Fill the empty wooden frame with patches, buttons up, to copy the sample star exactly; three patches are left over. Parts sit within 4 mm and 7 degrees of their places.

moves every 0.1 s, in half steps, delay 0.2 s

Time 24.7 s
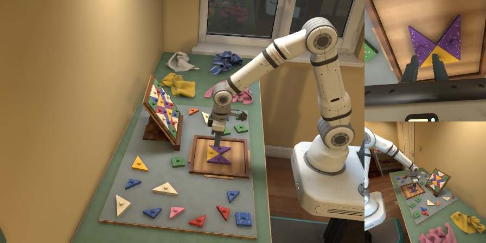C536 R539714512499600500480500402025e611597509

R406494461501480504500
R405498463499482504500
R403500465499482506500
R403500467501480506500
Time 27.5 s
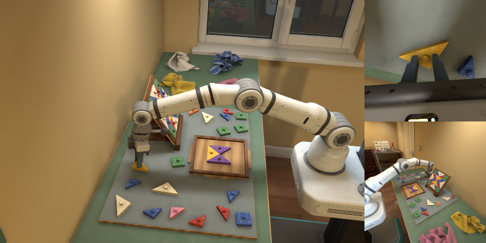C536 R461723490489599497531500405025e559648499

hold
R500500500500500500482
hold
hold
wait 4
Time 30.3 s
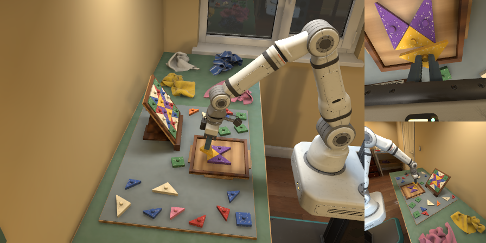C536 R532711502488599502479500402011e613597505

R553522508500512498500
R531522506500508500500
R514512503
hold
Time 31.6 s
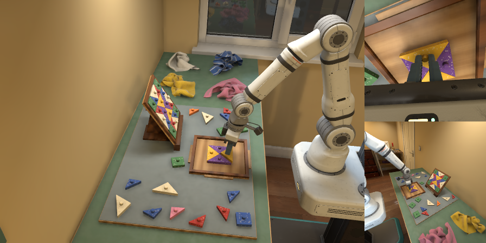C536 R551720505488599504466500406011e620594505

hold
hold
R500502500500500500514
hold
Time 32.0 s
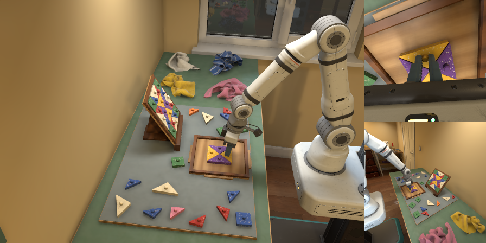C536 R550722505489599504466500406011e618594505

hold
hold
hold
hold
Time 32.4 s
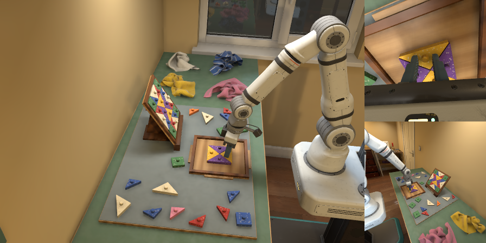C536 R550722505489599504466500406025e618595505

R500490500
R500472500
R502460513
R502458531500500498500
R505466556499498496500
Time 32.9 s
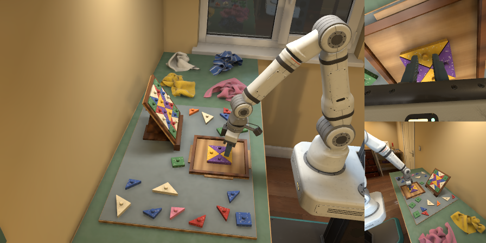C536 R550720505489599504466500406025e620594505

R507478577499498496500
R509490591499498496500
R507496597499498496500
R509498600499498496500
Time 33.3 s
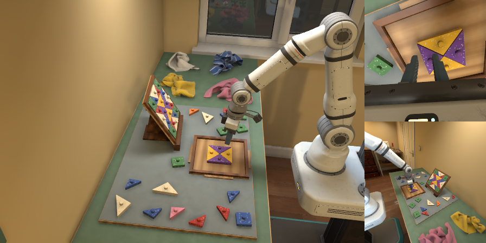C536 R551712516490599503467500406025e626592509

R509498602499498496500
R511500602499498494500
R509502602501498494500
R509502602501498494500
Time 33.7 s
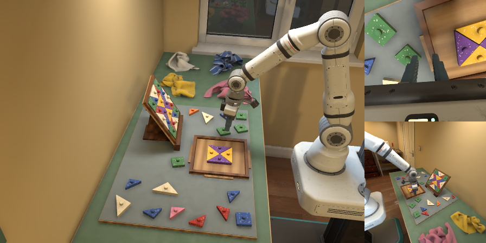C536 R553712538493600501468499405025e624593515

R509502602
R509506598499500496500
R509512589499498494500
R506520573
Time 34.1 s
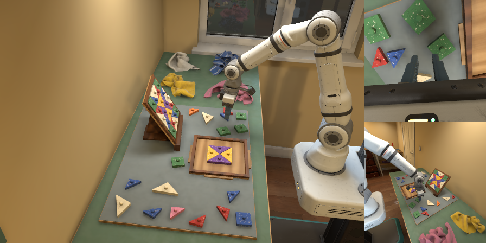C536 R554712560497600501470500405025e619596524

R505526550
R504522529500500498500
R502512513
hold
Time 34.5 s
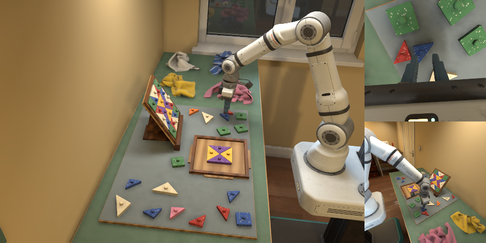C536 R555716575500600500470500404025e614600533

hold
hold
hold
R498518500
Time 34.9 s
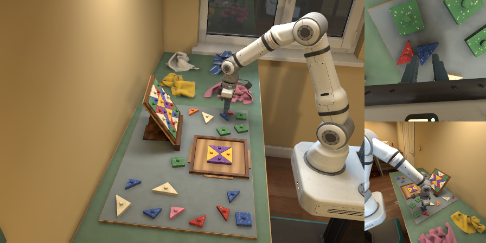C536 R555717577500600500471500404025e613601534

R498532498
R498532498
R500520500
R502510500
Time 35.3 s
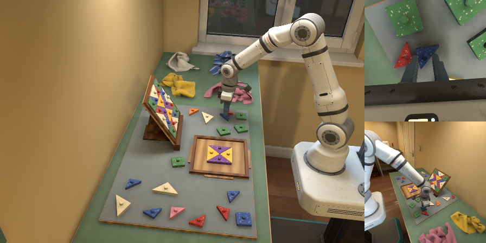C536 R555722577501600500471500404025e611602535

hold
R500500500
hold
hold
R500500500502500500482
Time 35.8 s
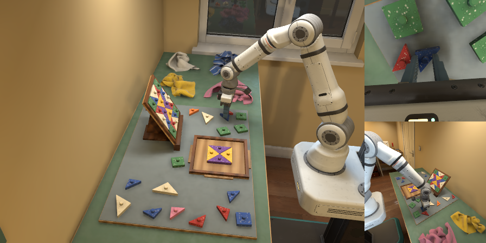C536 R555724577500600500471500404025e610603536

hold
R500500500500500500500
R500500500
hold
hold
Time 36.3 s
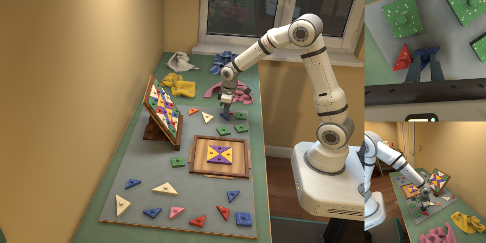C536 R555724577500600500471501404012e610603536

R500486500
R500462500
R500448488
R499448465
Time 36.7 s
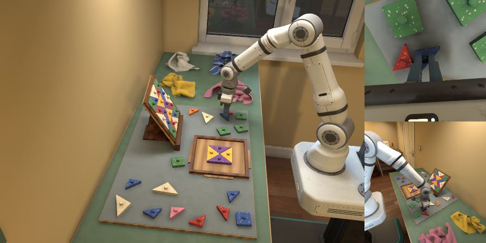C536 R555723577500600500470500404011e611602536

R493462440500498500500
R491476419
R492488405498496500500
R492492395
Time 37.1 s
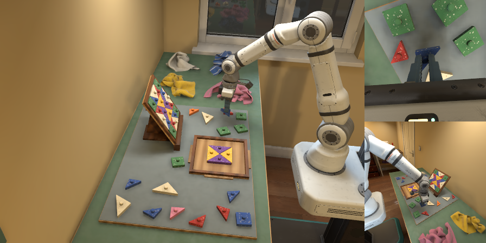C536 R555713572500600501471501404011e616598529

R491496392500498500500
R489498392500496500500
R489500392
R491500392498498502500
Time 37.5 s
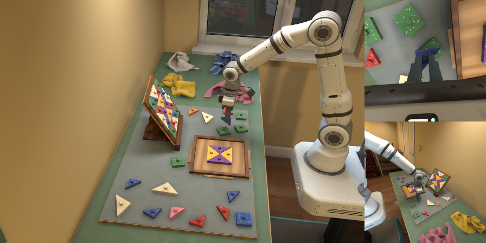C536 R553711551500600501473501404011e620595519

R491500390498496502500
R491500390
R489500392498498500500
R489502392498496500500
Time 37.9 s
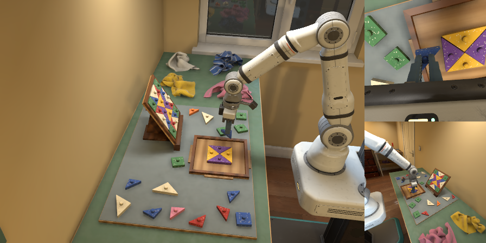C536 R552711524500600501476501403011e622593511

R490504396
R492510405
R493516421498498500500
R495524444
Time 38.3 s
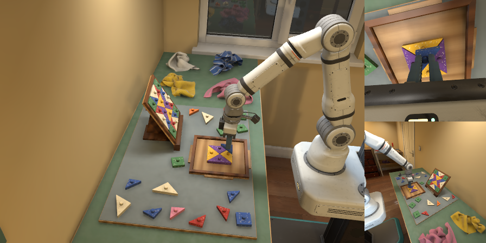C536 R550711501500600501478501402011e621594505

R496522469
R498512487
hold
R500500500
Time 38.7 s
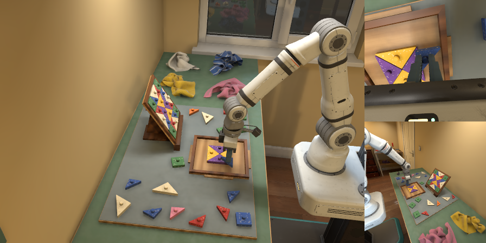C536 R549716489501600501479501402011e617595501

hold
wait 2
R500510500
R500522500
R500526502
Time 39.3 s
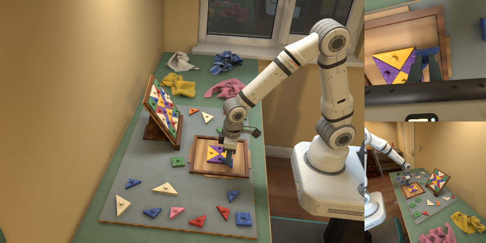C536 R549716488500600500479500402011e616595500

R500522502500498502500
R502516502
R502512502500500500500
hold
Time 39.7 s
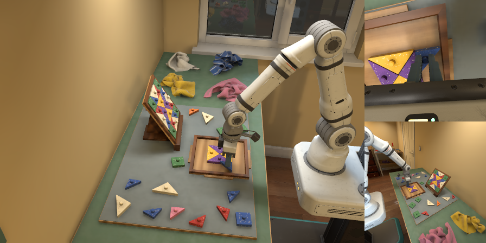C536 R549721488500600500479500402011e613597500

hold
hold
R500500500500500500514
hold
hold
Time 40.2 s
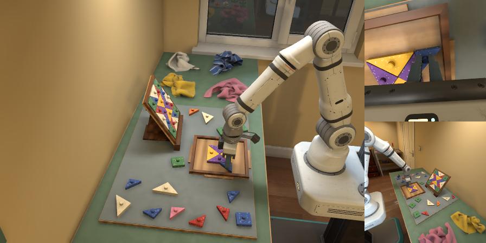C536 R549722489500600500479500402011e612597500

hold
R500498500
R500482500
R499466496
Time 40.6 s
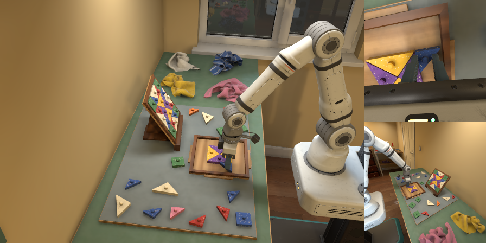C536 R549722489500600500479500402025e612597500

R498458477
R493460452
R488472426
R484484407
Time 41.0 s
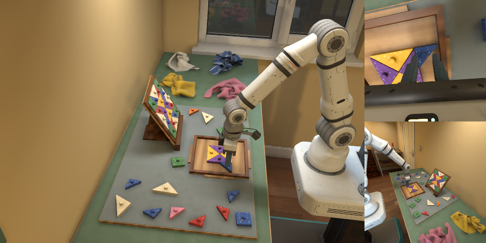C536 R549716487500600500479500402025e616595500

R484492397
R483496391
R483500389
R481504390
